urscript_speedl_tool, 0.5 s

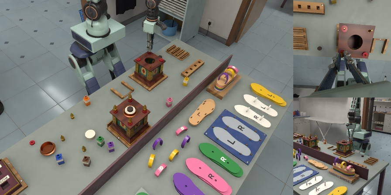R 66 784 1091, 1 100 0, -39 0 -92, 14. Base. Camera 1746, 4 75 66, 100 -6 0

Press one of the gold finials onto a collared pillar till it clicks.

speedl(in_tool([0.001, 0.001, 0.021, 0.00, 0.00, 0.00]), a=5)
rq_move(255)
set_base([0.000, 0.000, 0.000])
